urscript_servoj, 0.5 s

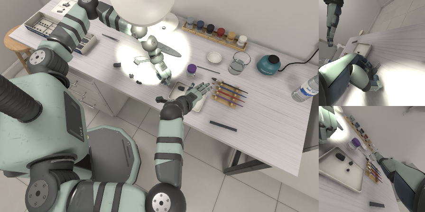R joints 106 27 78 104 45 28 -51, 571 -2 831, 28 9 -96, 82 49 29, 24, tips 46 87 63, 22 118 85, 3 129 85, -15 122 82. L joints 102 56 72 105 42 -14 -102, 494 173 749, 2 -3 -100, -41 91 -4, 16, tips 14 -20 90, 14 -59 92, 5 -37 63, -8 -34 55. Torso joints 553. Camera 338 -286 1502, 12 40 -91, 96 -29 0
servoj([1.8505, 0.4689, 1.3533, 1.8168, 0.7860, 0.4955, -0.8818]) # right
rq_move(180) # right
set_thumb([0.046, 0.087, 0.063]) # right
set_index([0.022, 0.118, 0.085]) # right
set_middle([0.003, 0.129, 0.085]) # right
set_ring([-0.015, 0.122, 0.082]) # right
servoj([1.7767, 0.9784, 1.2552, 1.8256, 0.7291, -0.2452, -1.7745]) # left
rq_move(205) # left
set_thumb([0.014, -0.020, 0.090]) # left
set_index([0.014, -0.059, 0.092]) # left
set_middle([0.005, -0.037, 0.063]) # left
set_ring([-0.008, -0.034, 0.055]) # left
set_torso([0.553])

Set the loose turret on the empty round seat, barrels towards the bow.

servoj([1.8504, 0.4685, 1.3532, 1.8156, 0.7856, 0.4949, -0.8825]) # right
rq_move(179) # right
set_index([0.022, 0.120, 0.081]) # right
set_middle([0.003, 0.128, 0.086]) # right
set_ring([-0.015, 0.121, 0.082]) # right
servoj([1.7715, 0.9755, 1.2516, 1.8212, 0.7235, -0.2436, -1.7781]) # left
rq_move(229) # left
set_thumb([0.015, -0.025, 0.090]) # left
set_index([0.015, -0.054, 0.092]) # left
set_middle([0.005, -0.037, 0.062]) # left
set_ring([-0.008, -0.034, 0.056]) # left
